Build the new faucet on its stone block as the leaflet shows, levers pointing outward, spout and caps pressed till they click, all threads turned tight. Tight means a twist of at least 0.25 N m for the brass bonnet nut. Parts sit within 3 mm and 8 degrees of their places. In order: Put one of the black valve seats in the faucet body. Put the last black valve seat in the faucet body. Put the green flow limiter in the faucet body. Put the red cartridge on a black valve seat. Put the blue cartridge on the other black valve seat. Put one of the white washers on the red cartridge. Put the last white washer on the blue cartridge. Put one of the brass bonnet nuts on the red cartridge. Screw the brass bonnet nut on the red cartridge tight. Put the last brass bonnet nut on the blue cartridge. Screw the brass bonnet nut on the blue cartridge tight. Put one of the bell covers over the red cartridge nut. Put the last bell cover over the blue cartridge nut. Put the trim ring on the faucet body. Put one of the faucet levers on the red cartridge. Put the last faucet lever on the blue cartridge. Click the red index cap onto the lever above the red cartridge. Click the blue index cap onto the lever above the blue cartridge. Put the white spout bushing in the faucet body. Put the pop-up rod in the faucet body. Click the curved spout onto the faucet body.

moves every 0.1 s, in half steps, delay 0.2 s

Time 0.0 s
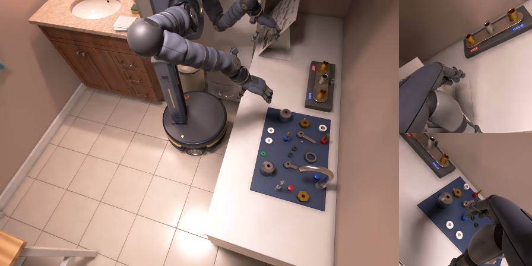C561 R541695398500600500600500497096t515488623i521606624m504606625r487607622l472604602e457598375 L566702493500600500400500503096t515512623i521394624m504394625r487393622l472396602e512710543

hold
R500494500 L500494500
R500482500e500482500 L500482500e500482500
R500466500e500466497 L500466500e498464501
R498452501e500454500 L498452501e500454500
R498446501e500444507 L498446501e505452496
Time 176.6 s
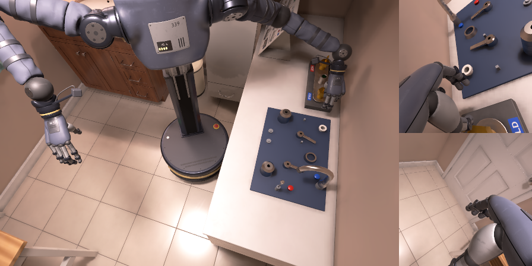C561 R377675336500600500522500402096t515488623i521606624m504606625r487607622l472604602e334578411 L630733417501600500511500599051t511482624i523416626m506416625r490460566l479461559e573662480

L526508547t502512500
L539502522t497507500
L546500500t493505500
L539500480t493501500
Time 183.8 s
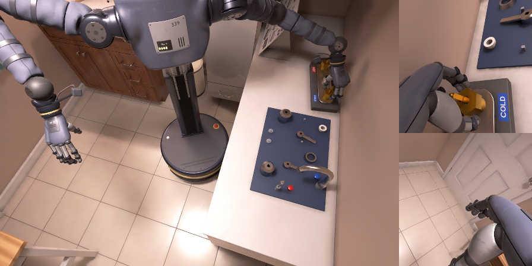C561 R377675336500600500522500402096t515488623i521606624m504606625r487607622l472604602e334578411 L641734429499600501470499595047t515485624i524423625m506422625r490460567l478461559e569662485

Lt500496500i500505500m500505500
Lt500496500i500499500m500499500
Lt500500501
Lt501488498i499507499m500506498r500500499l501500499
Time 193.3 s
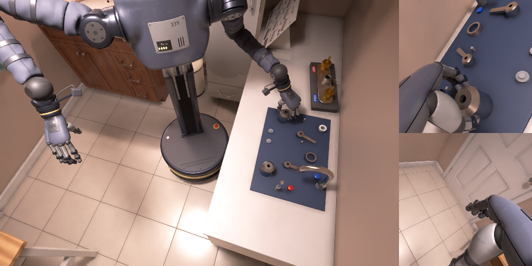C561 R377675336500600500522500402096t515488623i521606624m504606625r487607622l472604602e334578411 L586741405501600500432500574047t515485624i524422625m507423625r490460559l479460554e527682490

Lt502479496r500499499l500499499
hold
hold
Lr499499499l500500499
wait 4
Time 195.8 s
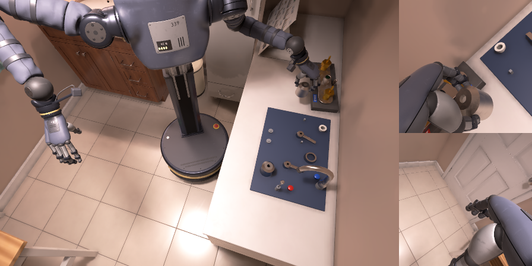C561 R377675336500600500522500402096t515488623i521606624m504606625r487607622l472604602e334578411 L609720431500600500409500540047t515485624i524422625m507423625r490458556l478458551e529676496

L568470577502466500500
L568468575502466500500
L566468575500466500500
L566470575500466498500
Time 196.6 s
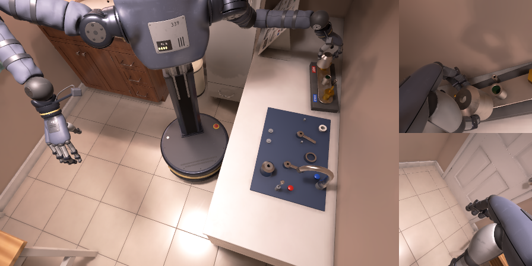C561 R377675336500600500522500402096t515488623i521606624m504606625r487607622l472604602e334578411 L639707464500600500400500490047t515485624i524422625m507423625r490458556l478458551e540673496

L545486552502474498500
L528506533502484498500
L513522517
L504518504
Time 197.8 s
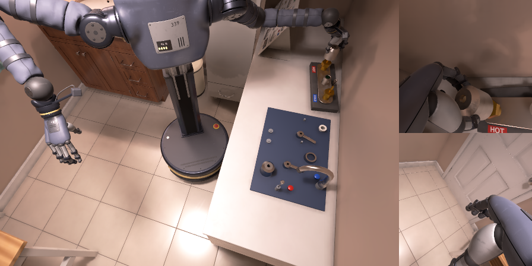C561 R377675336500600500522500402096t515488623i521606624m504606625r487607622l472604602e334578411 L651713479500600502405501468047t515485624i524422625m507423625r490458556l478458551e550671492

L498542500
L498534500
L500520500
hold
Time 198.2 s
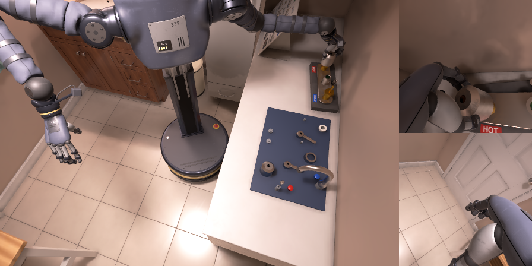C561 R377675336500600500522500402096t515488623i521606624m504606625r487607622l472604602e334578411 L651723479500600502405501469047t516485624i524422625m507423625r490458556l478458551e549674490

hold
hold
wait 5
L498502500
L498506500
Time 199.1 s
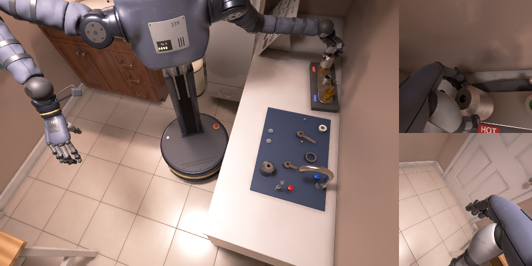C561 R377675336500600500522500402096t515488623i521606624m504606625r487607622l472604602e334578411 L651725479500600502405501469047t516485624i524422625m507423625r490458556l478458551e548675489

L500510500t500480496m499511497r500499499
L500512502
L500512500
L498510500
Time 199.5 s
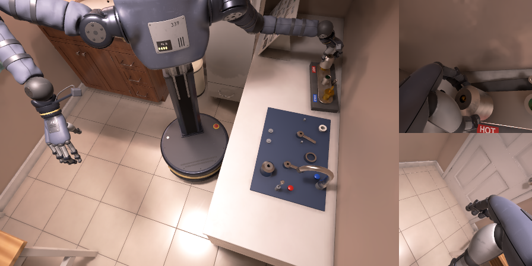C561 R377675336500600500522500402096t515488623i521606624m504606625r487607622l472604602e334578411 L651727479500600502405501469047t516485624i524422625m506423625r490458556l478458551e548675488

L498510500
L500510502
L500510502
L498510500
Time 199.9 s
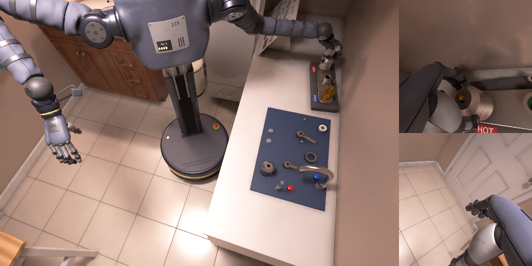C561 R377675336500600500522500402096t515488623i521606624m504606625r487607622l472604602e334578411 L651729479500600502405501469047t515485624i524422625m506423625r490457556l478458551e548676488

L498512500
L500512502
L500510502
L500508502
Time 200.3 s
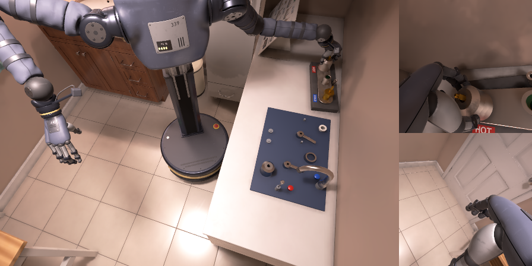C561 R377675336500600500522500402096t515488623i521606624m504606625r487607622l472604602e334578411 L651731479500600502405501469047t515484624i524422625m506423625r490457556l478458551e548676487

L498510502
L498508502
L500498502
L500498502
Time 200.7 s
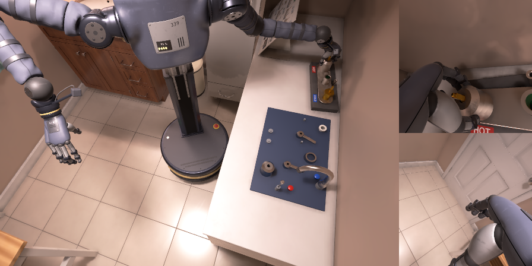C561 R377675336500600500522500402096t515488623i521606624m504606625r487607622l472604602e334578411 L651733479501600502405501469047t515484624i524422625m506423625r490457556l478458551e548677486

hold
hold
hold
hold
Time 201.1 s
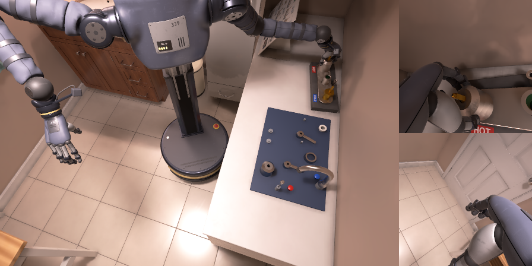C561 R377675336500600500522500402096t515488623i521606624m504606625r487607622l472604602e334578411 L651733479500600502405501469047t515485624i524422625m506423625r490457556l478458551e548677486

Lt500489499i499506500m500506499
L498502502t500499500i500501500m500501500
Lt500501500i500499500m500499500
Lt500502500i500497500m500497500
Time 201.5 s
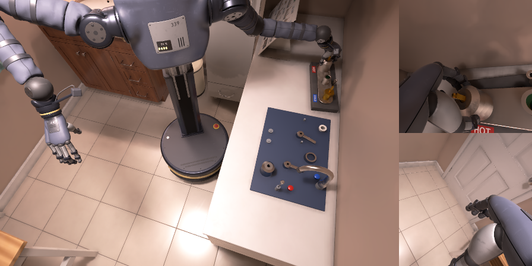C561 R377675336500600500522500402096t515488623i521606624m504606625r487607622l472604602e334578411 L651732479500600502405501469048t515485624i523422626m506423625r490457556l478458551e548677486

Lt499503500i500496500m500496500
Lt499506500i500494500m500494500r500501502l500501501
Li500496500r500501504l500501504
Lt500503500r500502507l500501503
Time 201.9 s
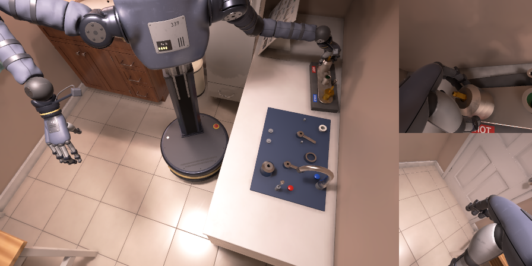C561 R377675336500600500522500402096t515488623i521606624m504606625r487607622l472604602e334578411 L650733479500600502405501468055t515488624i524418626m506419625r490457556l478458551e548677486

Ll501501505
Lr500500503l501500503
L500490500r500500502l500500503
L500474500r500500502l500500502
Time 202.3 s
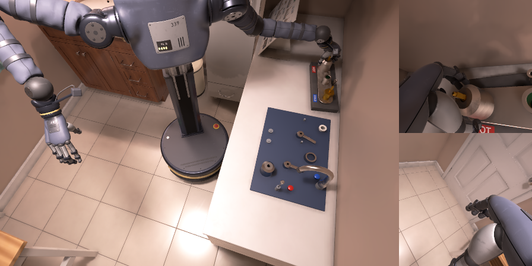C561 R377675336500600500522500402096t515488623i521606624m504606625r487607622l472604602e334578411 L650733479500600502405501468062t515492624i524415626m506415625r490460562l478460556e548677486

L498452496r500500502
L495424488r500500502l501500501
L483410475t500502500i500497500m500497500l501500501
L468414454
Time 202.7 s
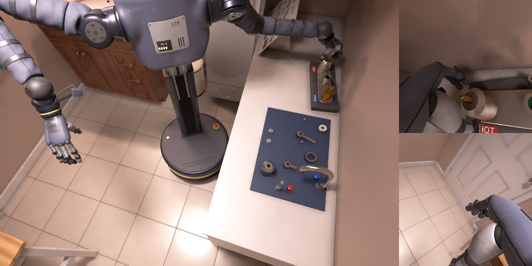C561 R377675336500600500522500402096t515488623i521606624m504606625r487607622l472604602e334578411 L650725478500600502405501468062t515492624i524415626m506415625r490459565l478460558e548676488

L459434440500506502500l500501501
L455462434500520502500
L452486428500528502500e477500513
L446502419500528502500e476506507
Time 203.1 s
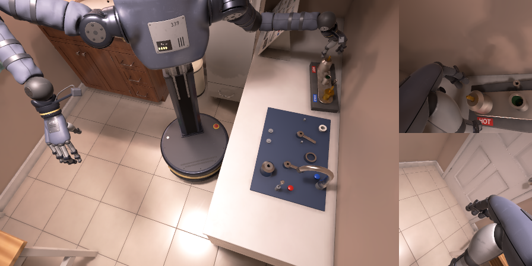C561 R377675336500600500522500402096t515488623i521606624m504606625r487607622l472604602e334578411 L643709468501600502404501472066t515494624i524412626m506413625r490460566l478461559e546674491

L442510411498524500500e478512497
L441512407498522500500
L441512407498522502500
L440512409500522502500
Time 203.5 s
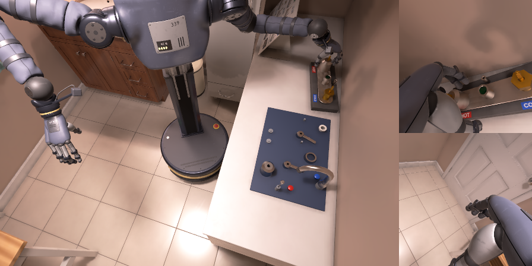C561 R377675336500600500522500402096t515488623i521606624m504606625r487607622l472604602e334578411 L631709450501600502400501491067t515494624i524412626m506412625r490460566l478461559e541676492

L440514409500520502500
L440514409498520500500
L440512409498522500500
L440512411500522502500
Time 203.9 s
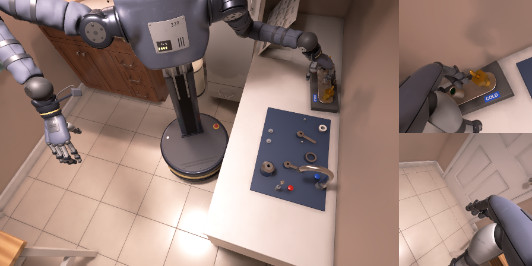C561 R377675336500600500522500402096t515488623i521606624m504606625r487607622l472604602e334578411 L618712430500600502400500507067t515494624i524412626m506412625r490460566l478461559e538680489

L440512411500520502500e507514474
L440514409498520500500e509514472
L440514409498522500500e508518466
L440512409500522502500
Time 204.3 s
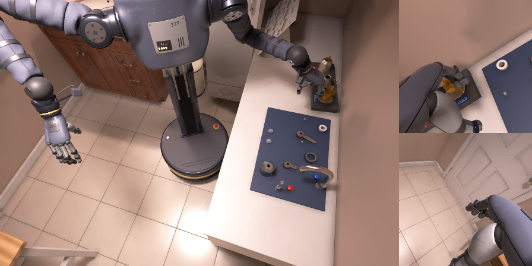C561 R377675336500600500522500402096t515488623i521606624m504606625r487607622l472604602e334578411 L605715411501600501402500522067t515494624i524412626m506412625r490460566l478461559e538684483

L440512409500522502500
L440512409498522500500
L438514411498520500500
L438514411500520502500
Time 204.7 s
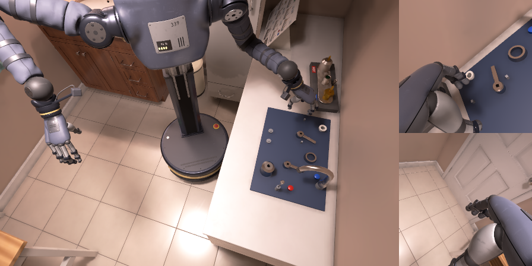C561 R377675336500600500522500402096t515488623i521606624m504606625r487607622l472604602e334578411 L592717391501600501407500538067t515494624i524412626m506412625r490460566l478461559e540688474

L440512409500522502500
L440512409500522500500
L440512409498520500500e503514438
L440512411498520502500
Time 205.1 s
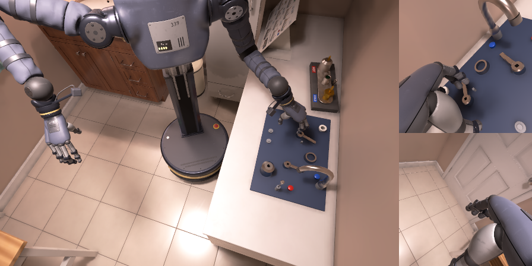C561 R377675336500600500522500402096t515488623i521606624m504606625r487607622l472604602e334578411 L579720372500600501415500552067t515494624i524412626m506412625r490460566l478461559e541693462

L440512411498522502500
L440514409500522500500
L442514413500520500500
L448516423498518502500
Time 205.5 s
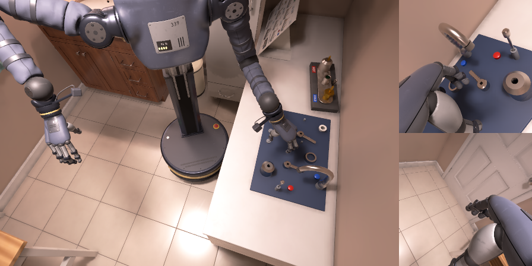C561 R377675336500600500522500402096t515488623i521606624m504606625r487607622l472604602e334578411 L566723352500600500424500565067t515494624i524412626m506412625r490460566l478461559e540695448

L461522442498514502500
L480528467498508500500
L493528488
L498516498
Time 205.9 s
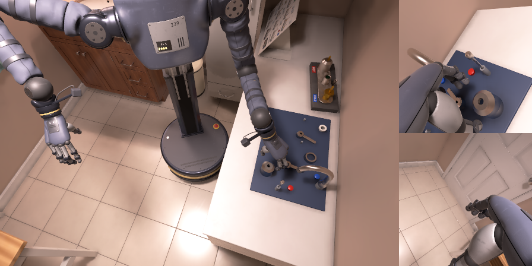C561 R377675336500600500522500402096t515488623i521606624m504606625r487607622l472604602e334578411 L556727337500600501432500573067t515494624i524412626m506412625r490460566l478461559e538697435

hold
hold
L500516500
L502532500
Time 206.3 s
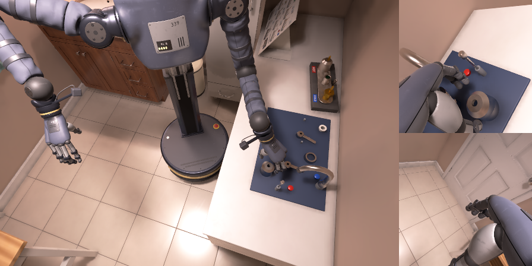C561 R377675336500600500522500402096t515488623i521606624m504606625r487607622l472604602e334578411 L555730336500600500432500574067t515494624i524412626m506412625r490460566l478461559e537697434

L502538500
L502538500
L500532500
L498524500
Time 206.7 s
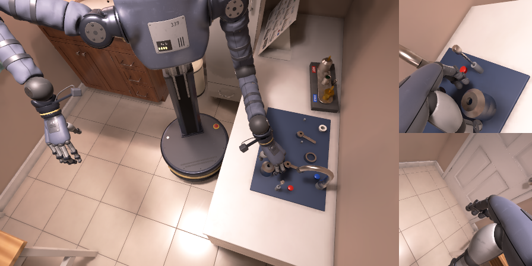C561 R377675336500600500522500402096t515488623i521606624m504606625r487607622l472604602e334578411 L556737336500600500432500574067t515494624i524412626m506412625r490460566l478461559e536697435

L498514500
L500504502
hold
Lt500495500i500502500m500504500
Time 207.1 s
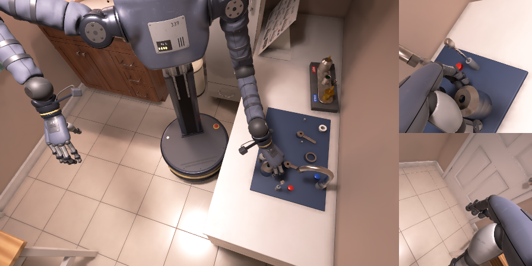C561 R377675336500600500522500402096t515488623i521606624m504606625r487607622l472604602e334578411 L555741336500600500432500574067t515494624i524412626m506412625r490460566l478461559e535697435

Lt500494500i500503500m500505500
Li500503500m500505500
Lt500495500i500504500m500505500
Lt500496500m500505500
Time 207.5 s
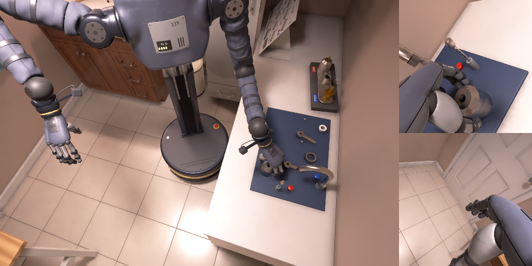C561 R377675336500600500522500402096t515488623i521606624m504606625r487607622l472604602e334578411 L556741336500600500432500574059t515489624i524414626m506416625r490460566l478461559e535697435

Lt500496500i500504500m500505500
Lt500496500i500504500m501500500
Lt500501500i500504500m500499500
Li500505500
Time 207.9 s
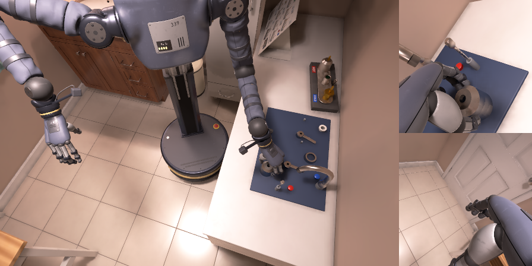C561 R377675336500600500522500402096t515488623i521606624m504606625r487607622l472604602e334578411 L556741336500600500432500574052t515486624i524418626m506421625r490460566l478461559e535697435

Lt500497500i500502500m500502500
Lt500489499i500505499m500506499r500500498l501500499
Lt501481497i499508498m500509498r500500497l501500497
Lt501479496i499510498m500509497
Lt501479496i499511498m500511497r500500497l501500497
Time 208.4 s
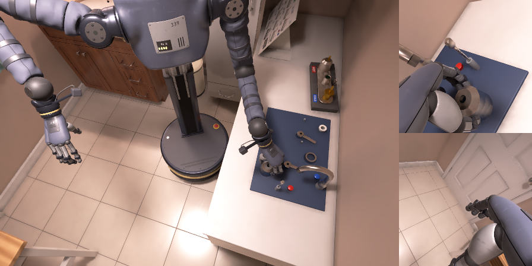C561 R377675336500600500522500402096t515488623i521606624m504606625r487607622l472604602e334578411 L556741336500600500432500574049t515485624i524422626m506421625r490460565l479461559e535697435

L500500500m500511498r500500497
Ll501499498
Lr500500497l500500498
L500498500
L500486500r500499497l500500498
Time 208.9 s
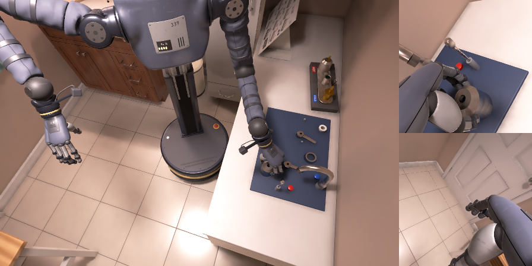C561 R377675336500600500522500402096t515488623i521606624m504606625r487607622l472604602e334578411 L556741336500600500432500574047t515484624i524422625m507422625r490460561l479460555e535697435

L500468500
L500444500e514496493
L502426502r500499498l500499499
L511412511
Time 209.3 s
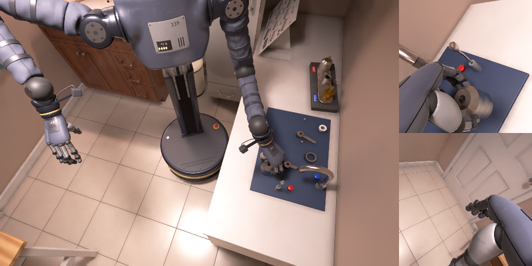C561 R377675336500600500522500402096t515488623i521606624m504606625r487607622l472604602e334578411 L556737336500600500432500573047t515484624i524422625m507422625r490459558l479460553e535697435

L523410523
L542430544502498500500t502479496r499499499l500499499
L559456565
L566470575500498502500
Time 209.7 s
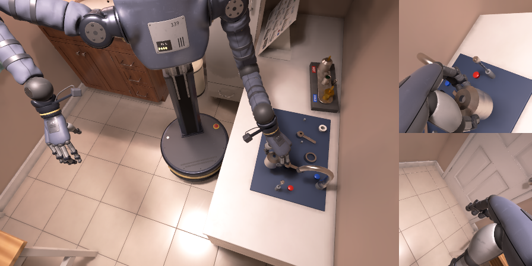C561 R377675336500600500522500402096t515488623i521606624m504606625r487607622l472604602e334578411 L559718340500600499432500573047t515484624i524422625m507422625r490458556l478459552e540696434

L570474578500498500500
L570476576500498500500
L568476575500498500500
L568476575502496500500
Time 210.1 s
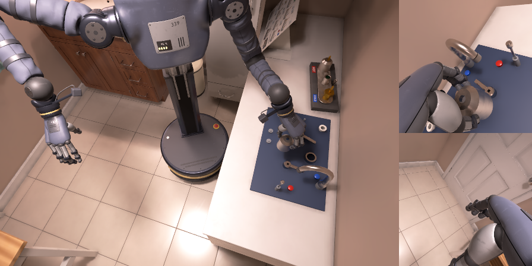C561 R377675336500600500522500402096t515488623i521606624m504606625r487607622l472604602e334578411 L574712356500600500431500572047t515484624i524422625m507422625r489458556l478459551e547693447

L568476575
L568476575500498500500
L568476575500498500500
L570476576
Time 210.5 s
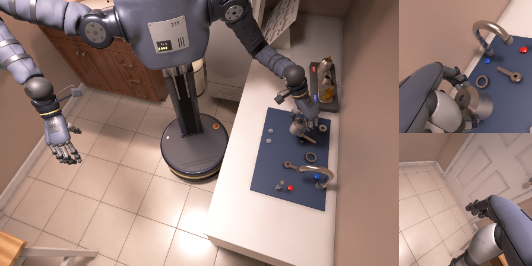C561 R377675336500600500522500402096t515488623i521606624m504606625r487607622l472604602e334578411 L588707372499600500430499571047t515484624i524422625m507422625r489458556l478459551e552688460

L570476576500496500500
L568476575
L568476575
L568476575502498498500
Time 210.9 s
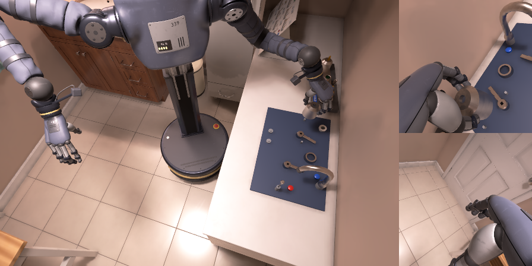C561 R377675336500600500522500402096t515488623i521606624m504606625r487607622l472604602e334578411 L604702388499600500428500569047t515484624i524422625m507422625r489458556l478459551e555682472

L568474575502496498500
L568474575
L568476575500498500500
L568478575500496500500
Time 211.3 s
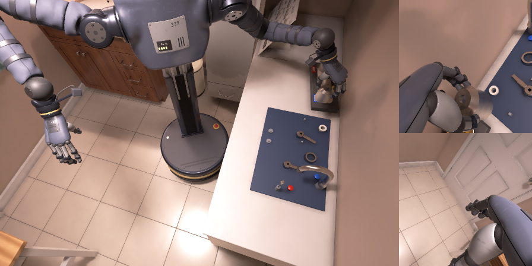C561 R377675336500600500522500402096t515488623i521606624m504606625r487607622l472604602e334578411 L618696405500600500427500568047t515484624i524422625m507422625r489458556l478459551e556677480

L568482575
L563498569
L553518559500498500500
L538542540t503479496r500499500
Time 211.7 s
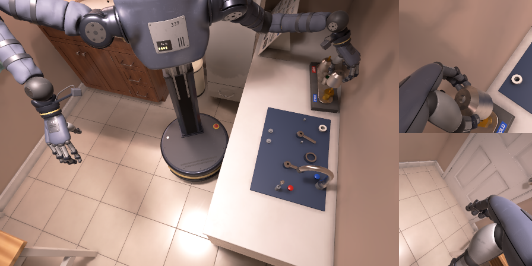C561 R377675336500600500522500402096t515488623i521606624m504606625r487607622l472604602e334578411 L633693421500600500426500567047t515484624i524422625m507422625r489458556l478459551e558672484

L523558525
L509558510
L502542504
L498522500
